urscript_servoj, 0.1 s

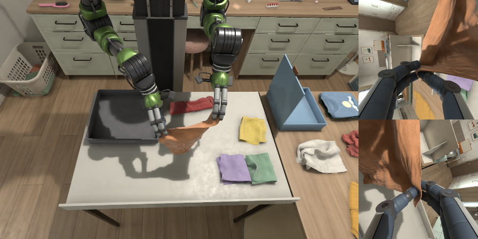R joints -33 -15 117 10 -76 32, 461 9 237, 82 26 -50, 56 -27 78, 0, tips 0 -6 146, 12 4 147, -12 6 148. L joints -3 -24 138 1 -94 -3, 447 195 315, 86 -9 -50, -50 5 -86, 0, tips 0 5 145, 12 -4 147, -12 -4 147. Torso joints 801. Base. Camera 828 35 868, -55 5 -83, 4 100 3
servoj([-0.5729, -0.2657, 2.0447, 0.1734, -1.3313, 0.5498]) # right
rq_move(255) # right
set_thumb([0.000, -0.006, 0.146]) # right
set_index([0.012, 0.004, 0.147]) # right
set_middle([-0.012, 0.006, 0.148]) # right
servoj([-0.0442, -0.4220, 2.4095, 0.0229, -1.6413, -0.0589]) # left
rq_move(255) # left
set_thumb([0.000, 0.005, 0.145]) # left
set_index([0.012, -0.004, 0.147]) # left
set_middle([-0.012, -0.004, 0.147]) # left
set_torso([0.801])
set_base([0.000, 0.000, 0.0000])

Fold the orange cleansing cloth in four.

servoj([-0.7132, -0.2670, 2.1056, -0.0250, -1.4379, 0.7045]) # right
set_thumb([0.000, 0.012, 0.137]) # right
set_index([0.012, -0.009, 0.141]) # right
set_middle([-0.012, -0.009, 0.141]) # right
servoj([-0.0400, -0.4724, 2.4044, 0.0093, -1.5859, -0.0226]) # left
set_thumb([0.000, -0.010, 0.137]) # left
set_index([0.012, 0.008, 0.140]) # left
set_middle([-0.012, 0.008, 0.140]) # left
set_base([0.000, 0.000, -0.0001])
